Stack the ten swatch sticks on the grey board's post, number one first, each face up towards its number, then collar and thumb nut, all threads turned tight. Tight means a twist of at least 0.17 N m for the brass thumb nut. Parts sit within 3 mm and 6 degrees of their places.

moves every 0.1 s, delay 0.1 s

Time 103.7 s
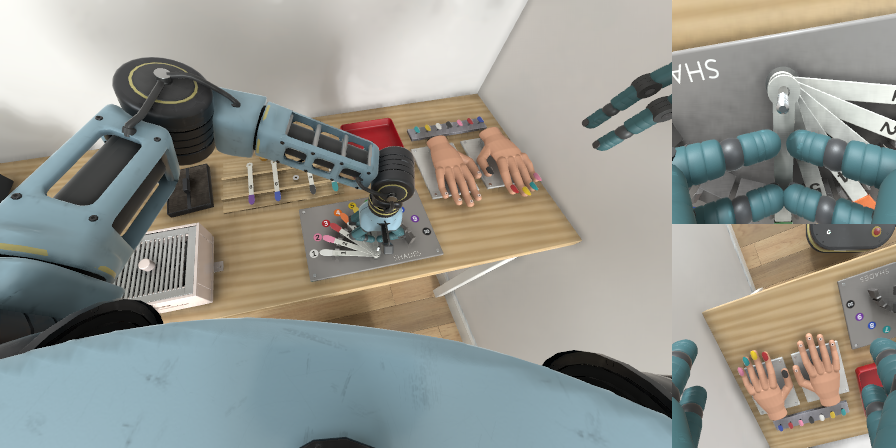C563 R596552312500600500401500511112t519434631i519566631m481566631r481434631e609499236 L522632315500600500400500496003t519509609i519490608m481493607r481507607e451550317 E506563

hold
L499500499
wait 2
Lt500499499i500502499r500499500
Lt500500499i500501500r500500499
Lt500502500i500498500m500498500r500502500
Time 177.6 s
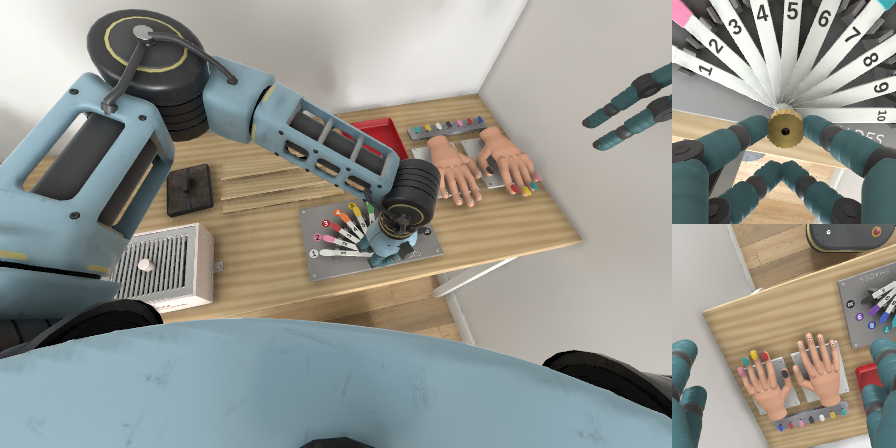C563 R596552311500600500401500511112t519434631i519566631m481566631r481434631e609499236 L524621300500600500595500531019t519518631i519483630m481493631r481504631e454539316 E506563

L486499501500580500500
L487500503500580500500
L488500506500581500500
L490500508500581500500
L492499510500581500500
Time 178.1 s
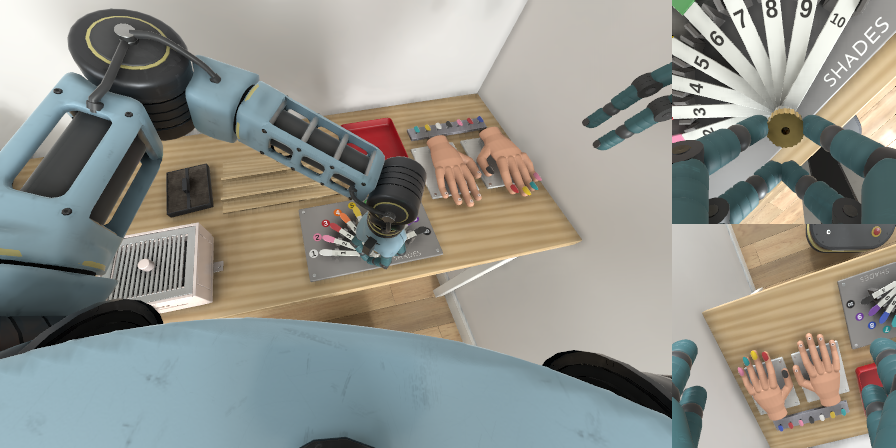C563 R596551312500600500401500511112t519434631i519566631m481566631r481434631e609499236 L520621301500600500571500430019t519518631i519483631m481493631r481504631e450539317 E506563

L494499511500580500500e496499500
L497499511500580500500
L499500512500580500500
L502500511500581500500
L504500510500581500500
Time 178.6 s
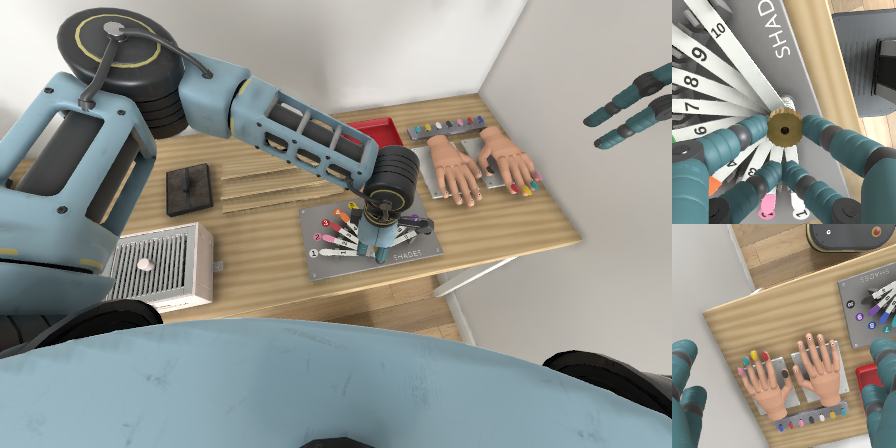C563 R596551312500600500401500511112t519434631i519566631m481566631r481434631e609499236 L519620306500600500461500408019t519518631i519483631m481493631r481504631e448540318 E506563

L506500509500580500500
L508499507500578499500
L509499504500573499500e510501499
L507500502500559499500e509499499
L505500501501543500500e508499499
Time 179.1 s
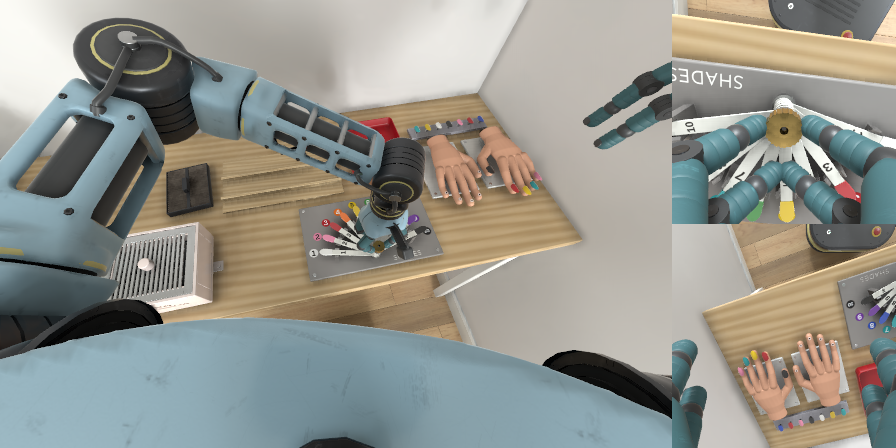C563 R596551312500600500401500511112t519434631i519566631m481566631r481434631e609499236 L522621308500600499403500477019t519518630i519482631m481493631r481504631e449541318 E506563

L503499500501526500500
L501499500
L500499500500505500500
hold
hold
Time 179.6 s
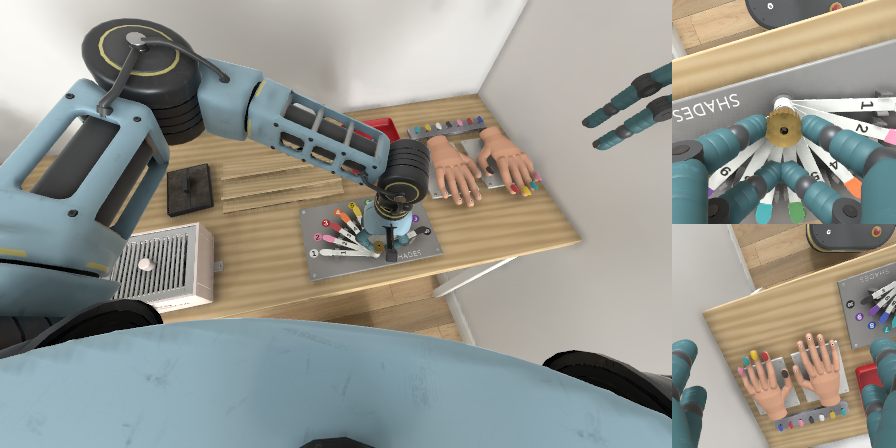C563 R596551312500600500401500511112t519434631i519566631m481566631r481434631e609499236 L523621308500600500400500507019t519518630i519482631m481493631r481504631e451541317 E506563

Li501513495
Lt500495499i501510497m500509496r500491496
L499500500500499500500t500498500i500503499m500503499r500497499
L498500500500497500500t500501500i500499500m500499500r500501500
L497500500500492500500t500503500i500497500m500497500r500503500
L496500500500484500500t500505500i500495500m500495500r500505500
L494499499500468500500t500508500i500493500m500487500r500517500
L491499497500451500500t500504500
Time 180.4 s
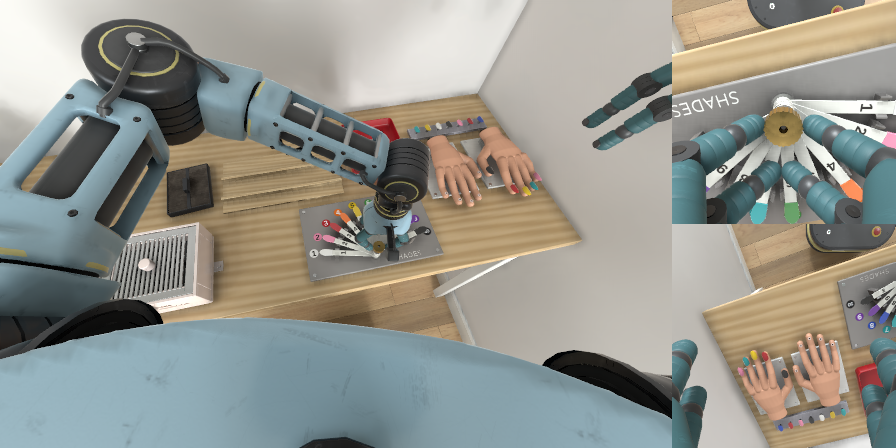C563 R596552312500600500401500511112t519434631i519566631m481566631r481434631e609499236 L523621309500600500400500500025t519521631i519479631m481490631r481507631e451541317 E506563

L489499495500438500500t500499500i500499500
L489500493500430500500i500502500m500495500
L490500492500426500500
L492499490500424500500
L493499489501423500500
